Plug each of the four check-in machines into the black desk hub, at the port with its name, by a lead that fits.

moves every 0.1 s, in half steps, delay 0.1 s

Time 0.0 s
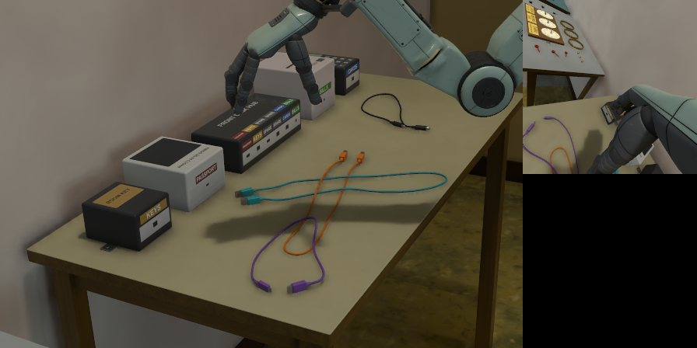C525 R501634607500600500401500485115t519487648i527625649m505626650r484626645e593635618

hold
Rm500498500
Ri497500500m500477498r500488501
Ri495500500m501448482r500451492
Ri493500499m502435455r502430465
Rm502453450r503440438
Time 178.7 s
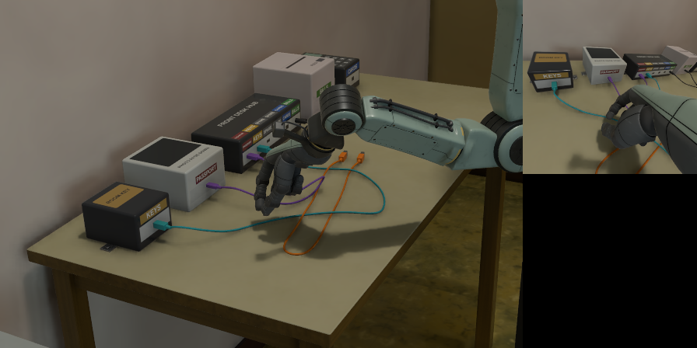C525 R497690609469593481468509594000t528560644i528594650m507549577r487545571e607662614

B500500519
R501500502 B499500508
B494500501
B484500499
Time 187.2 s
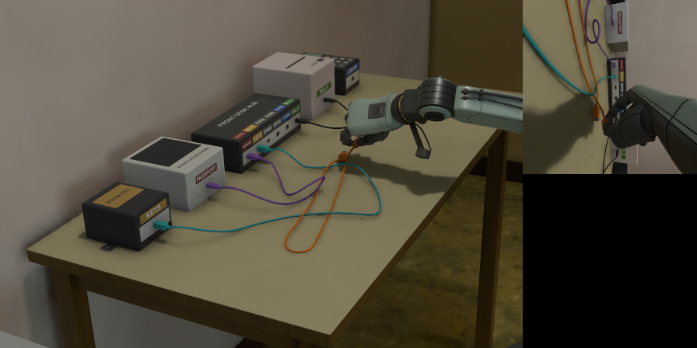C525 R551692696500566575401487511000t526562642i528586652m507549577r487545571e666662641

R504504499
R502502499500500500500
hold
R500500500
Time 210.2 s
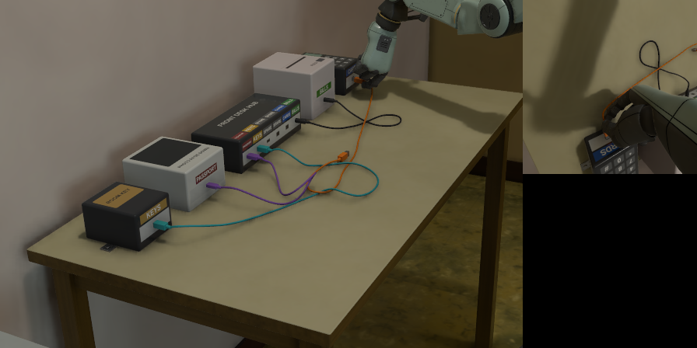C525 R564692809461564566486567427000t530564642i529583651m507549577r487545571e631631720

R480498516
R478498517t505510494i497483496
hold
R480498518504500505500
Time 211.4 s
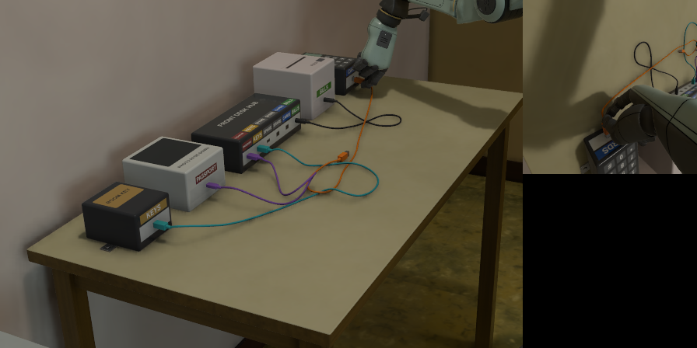C525 R563692810459568560484560422000t535572637i531585651m507549577r487545571e630625725

R472498510533502491500t497504498
R476496517511502503500t495504498
R480494525490502515500t495503498
R485492527490502515500t499502499
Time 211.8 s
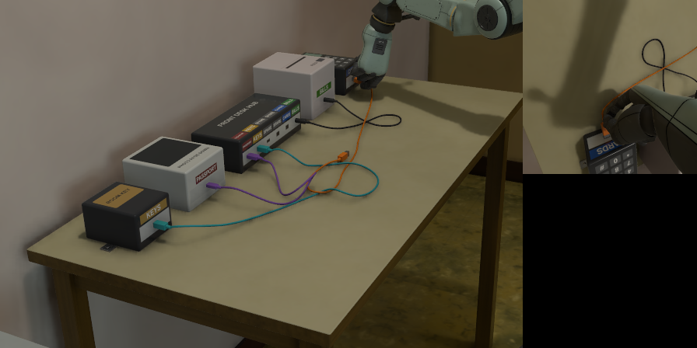C525 R562692808464562569490572431000t533573636i530584651m507549577r487545571e628630718

Rt501501499
R484486517504500507500t503501500
hold
hold
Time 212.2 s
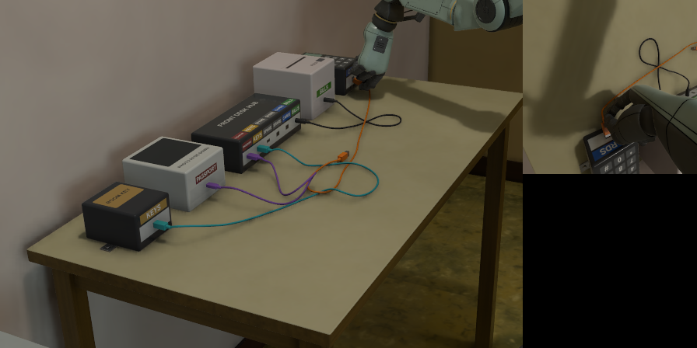C525 R562692809461565565487566426000t533574636i530585651m507549577r487545571e629627722

R499502502500500500500
hold
hold
Rt501502498
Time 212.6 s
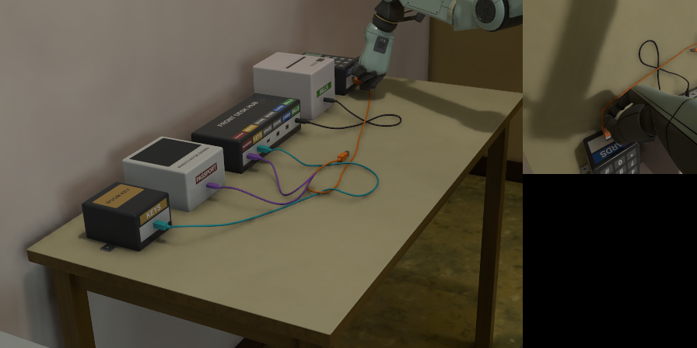C525 R562693809462566564488565425000t533573637i529582651m507549577r487545571e629628722

hold
Rt496481510i500508500
Rt494461515i500511500
Rt494460514i500511500
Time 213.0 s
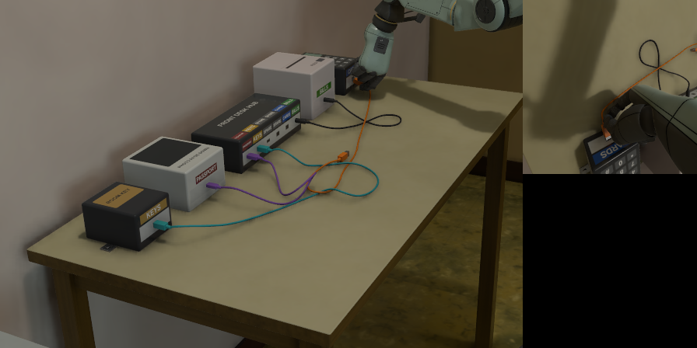C525 R562693809462566564487565425000t534570639i529585651m507549577r487545571e629628722

Rt491460512
Rt483460508i500499500
Rt490480502i500497500
Rt498505499i499497499
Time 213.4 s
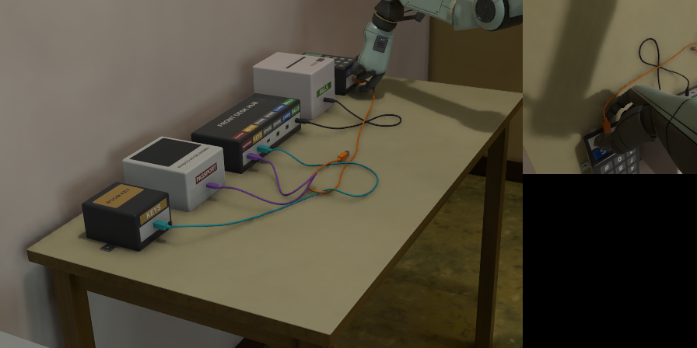C525 R562693810461565565487566426022t526530652i529593651m507549577r487545571e629627722

Rt500519496
Rt501525496
Rt502520495
Rt501504499i500501500
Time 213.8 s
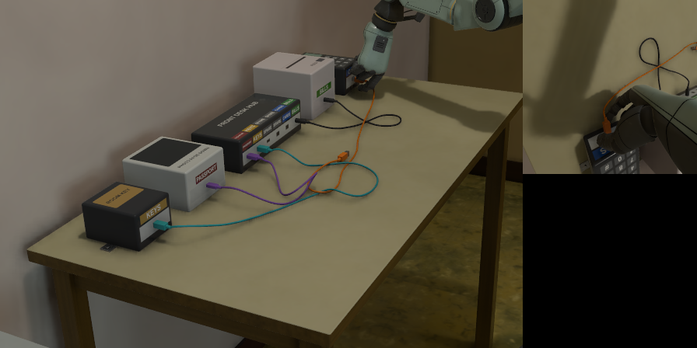C525 R562693810461565565487566426008t525543649i528590650m507549577r487545571e629627722

Rt500494501
Rt500488502
Rt500492502
Rt500498501
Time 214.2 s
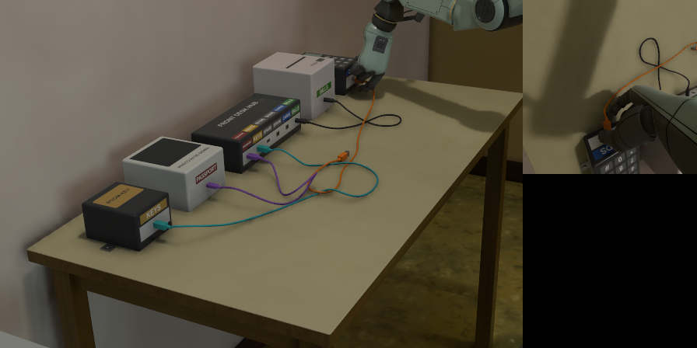C525 R562693810461565565487566426007t526543649i528591650m507549577r487545571e629628722

R505502496t500502500
R513502494502500501500t500503499
R516500491503502503500
R516498491503502503500
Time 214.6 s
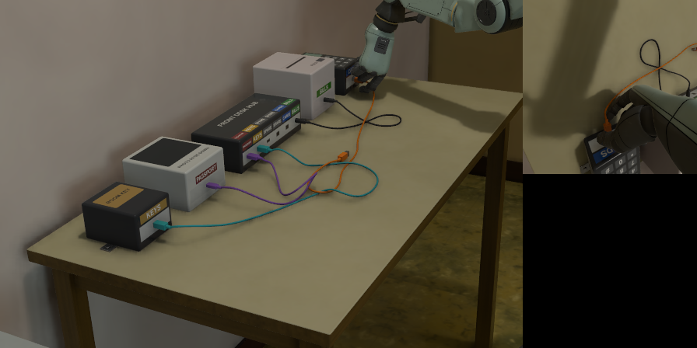C525 R563693809461564566486566427009t526542649i528591650m507549577r487545571e631631719

R511500495
hold
R502500499
hold
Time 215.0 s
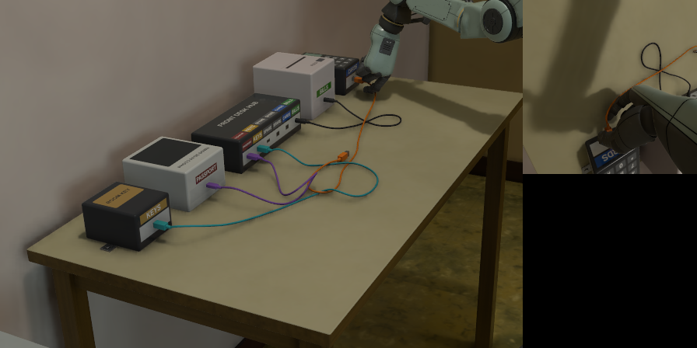C525 R565693808460563567485567427008t526543649i528591650m507549577r487545571e633633718

hold
Rt501512497i500491500
Rt502519494
Ri500490500
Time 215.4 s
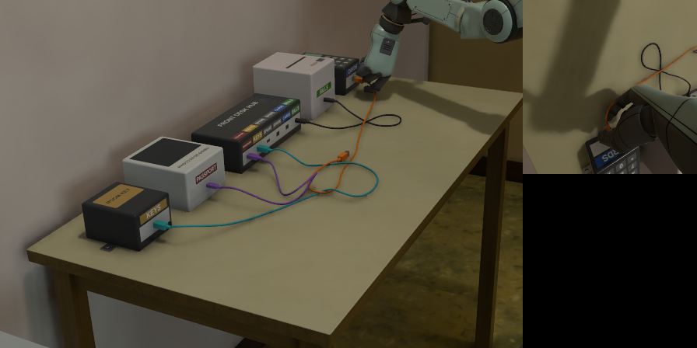C525 R565693807461563566485567427000t527552647i528584650m507549577r487545571e633633718

Ri499492499
Rt501508496
Rt501510495
Rt500511494i500495500
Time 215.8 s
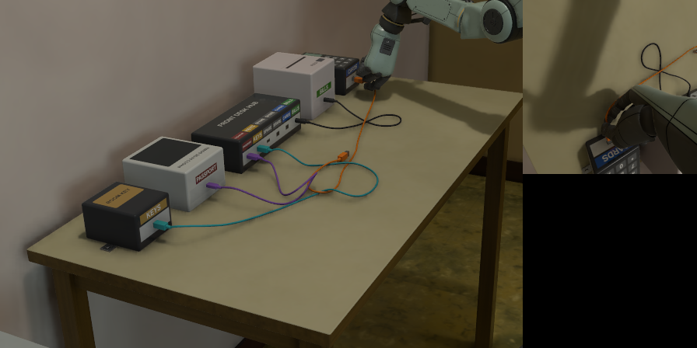C525 R565693807461563567485567427000t528560644i527580650m507549577r487545571e633633718

Rt500511494i500491500
Rt500511494
Rt500511494i501487498
Rt501511494i501485496
